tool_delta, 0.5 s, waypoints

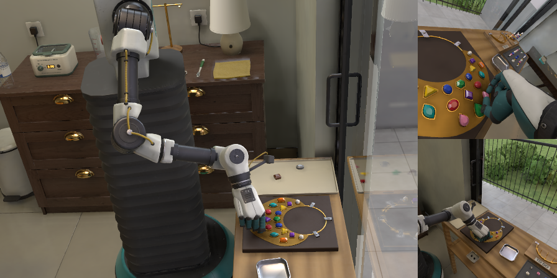R 30 1066 1145, 0 100 0, 32 0 -95, 2, tips 17 33 107, 18 57 108, 7 44 64, -10 41 57, -22 41 52. Base. Camera 1086, -6 54 84, 99 10 0

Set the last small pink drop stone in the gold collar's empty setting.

R501500499500500500506t500497501i500505500m500500501r500500501l501499501 B500500500
